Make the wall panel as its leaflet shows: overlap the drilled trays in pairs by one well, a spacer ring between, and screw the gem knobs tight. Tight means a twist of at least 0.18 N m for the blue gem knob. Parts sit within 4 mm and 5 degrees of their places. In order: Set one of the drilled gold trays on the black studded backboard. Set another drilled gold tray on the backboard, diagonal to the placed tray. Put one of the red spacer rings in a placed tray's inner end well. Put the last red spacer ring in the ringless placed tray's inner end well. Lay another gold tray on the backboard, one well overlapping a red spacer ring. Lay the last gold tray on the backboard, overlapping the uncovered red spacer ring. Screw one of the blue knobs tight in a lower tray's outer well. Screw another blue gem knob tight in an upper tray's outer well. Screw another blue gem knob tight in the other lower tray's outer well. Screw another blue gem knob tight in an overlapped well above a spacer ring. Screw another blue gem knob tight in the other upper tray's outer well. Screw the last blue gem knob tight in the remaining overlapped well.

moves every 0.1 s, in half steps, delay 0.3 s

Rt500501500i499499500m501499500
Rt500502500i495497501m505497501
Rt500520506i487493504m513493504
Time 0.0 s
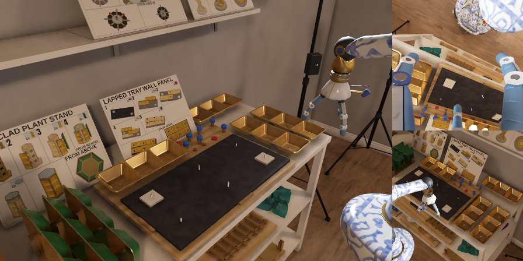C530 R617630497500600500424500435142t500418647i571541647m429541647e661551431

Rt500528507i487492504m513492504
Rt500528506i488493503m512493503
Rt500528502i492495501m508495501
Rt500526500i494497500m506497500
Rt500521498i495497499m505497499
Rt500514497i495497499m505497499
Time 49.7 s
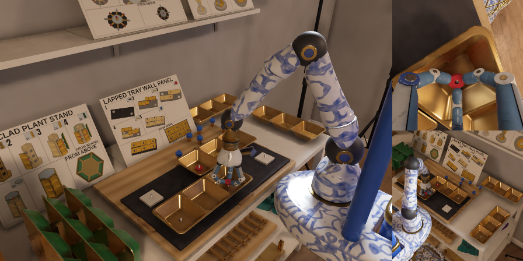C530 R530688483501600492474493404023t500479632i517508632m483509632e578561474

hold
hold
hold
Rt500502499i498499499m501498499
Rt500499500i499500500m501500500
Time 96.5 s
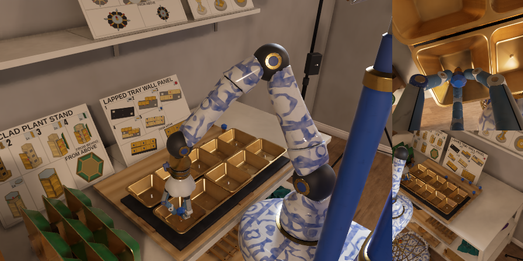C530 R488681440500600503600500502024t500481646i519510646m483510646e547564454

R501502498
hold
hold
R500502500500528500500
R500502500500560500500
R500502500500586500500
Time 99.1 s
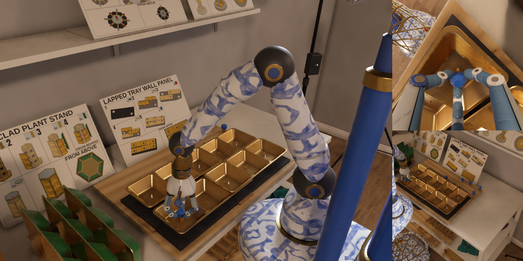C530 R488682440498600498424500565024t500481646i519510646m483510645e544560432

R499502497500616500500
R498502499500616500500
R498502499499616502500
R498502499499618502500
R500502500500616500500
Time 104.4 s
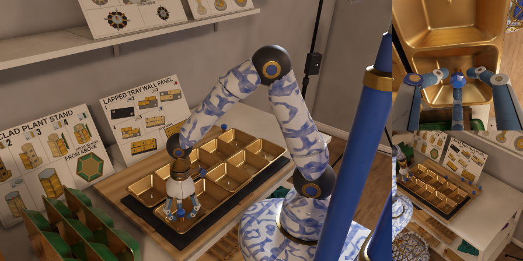C530 R488682440501600500528500404038t500473646i523514646m476514647e543560436

R501500498500382500500
R500500500500386500500e507510545
R500500500500402500500e511518570
R502500501499424502500e513530590
R500500500499456502500e510524569
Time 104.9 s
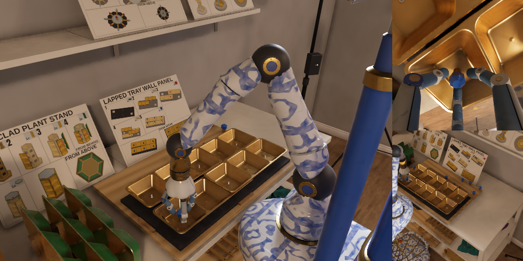C530 R488683440501600501598499481038t500473646i523514646m476514647e544561442

R497498501
hold
hold
R502500501498504499500t500502501i499499501m503498500
R503500499500506500500t500504501i497498501m505497500e502504510
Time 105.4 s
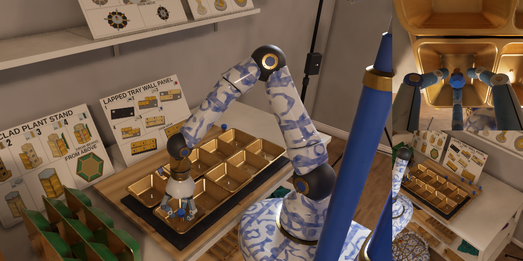C530 R488682440500600501596500527038t500473646i523514646m476514647e547566458

R501500498500506500500t500505500m505497500e503506512
R500500500500506500500t500506500i495497500m505497500e501506512
R500500500500506500500t500506500i495497500m505497500e502504510
R502500501500510500500t500501500i495497500m505497500e502504510
R502500501500532500500t500505497i495497497m505497497e500502504
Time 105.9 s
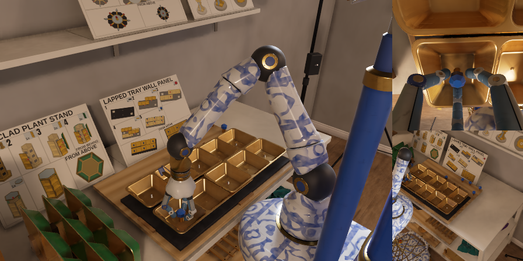C530 R488682440500600501597500523030t500477647i521512647m481511647e547567459

R500500500500560500500t500512494i487493493m513493493
R500500500500588500500t500518491i481490488m519489488
R500500500500608500500t500518492i480489489m520488488
R502498501498618499500i480489489e495482454
R502498501498620499500
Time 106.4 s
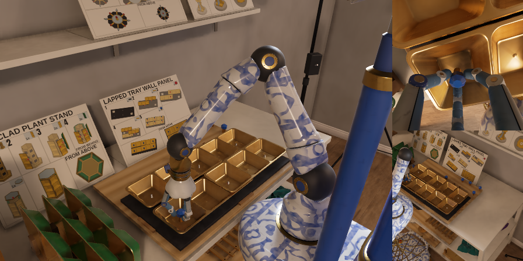C530 R488683440500600501600500490025t500479647i518510647m483510647e547567460

R502498501501618498500
R502498501501618498500m519488488
R502498501500618500500
R502498501500620500500
R503498499498620499500
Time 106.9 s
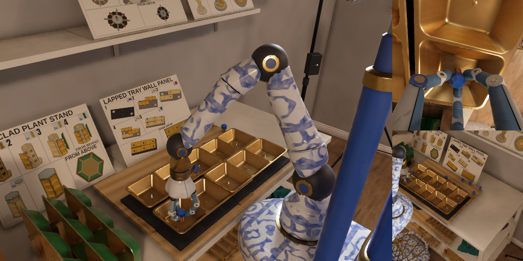C530 R488683440501600500539500408024t500480646i517510646m483510646e545563449

R503498499498618499500
R503498499498620499500
R503498499501620498500
R503498499501618498500m520486488
R501498498500620500500
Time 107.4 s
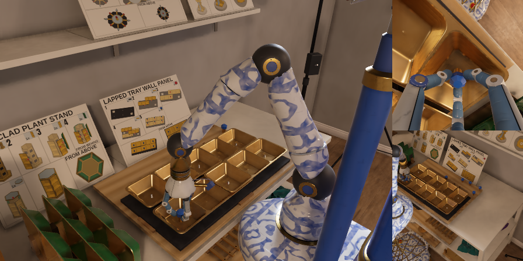C530 R488683440500600499435499424024t500480646i517511646m483510646e544561441

R501498498499620502500
R501498498498618499500
R501498498498618499500
R501500498500620500500
R501500498500620500500
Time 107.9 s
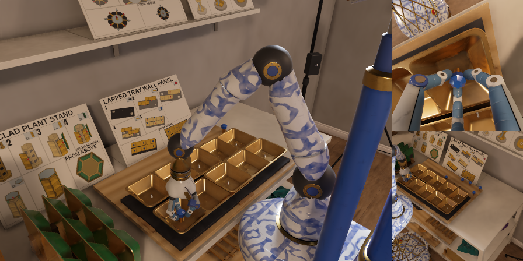C530 R488683440499600500403499524024t500480646i517511646m483510647e543560434

R501498498500620500500
R501498498500618500500
R501500498500618500500
R500500500500618500500
R500498500500620500500
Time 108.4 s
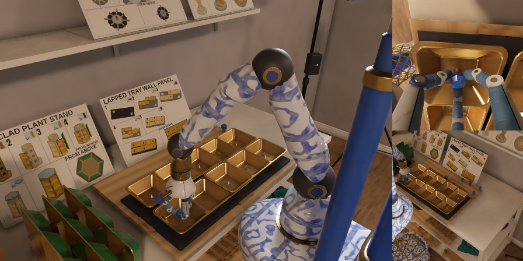C530 R488683440500600500478500598024t500480646i517511646m483510646e542560429

R500498500500620500500
R500500500500618500500
R500500500500618500500
R500498500500620500500
R500500500500620500500
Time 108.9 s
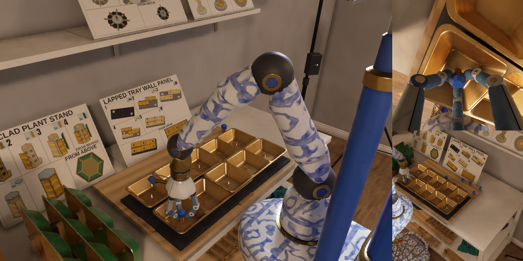C530 R488683440500600500577500564024t500480646i517511646m483510646e541560422

R502500501501616498500e487512448
R502500501501598498500i481488489m519485488e479524417
R502500501501576498500e475536398
R502500501502544501500e482530425
hold
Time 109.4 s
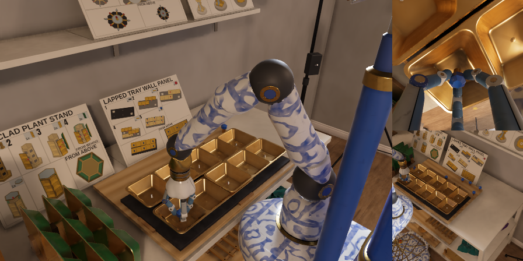C530 R488683440501600500593499462024t500480647i517510646m483509646e539562414

hold
hold
R500498500500496500500t500509497i491494496m510493495
R499498502500494500500t500499500i499500500m501500500e497506492
R499500502500494500500i501500500m499500500
